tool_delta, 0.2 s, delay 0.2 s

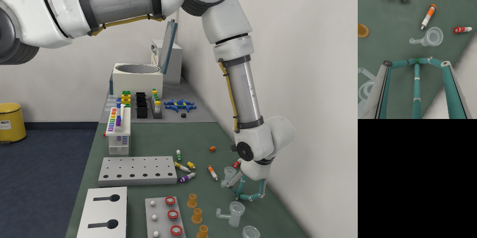R 242 516 598, -2 94 35, 96 -8 27, 7, tips 0 -10 200, 9 6 200, -8 4 199. Base. Camera 541, 3 40 91, 100 -8 0

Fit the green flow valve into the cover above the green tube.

R481467490500500500496t500501499i496497499m500501500 B500500500
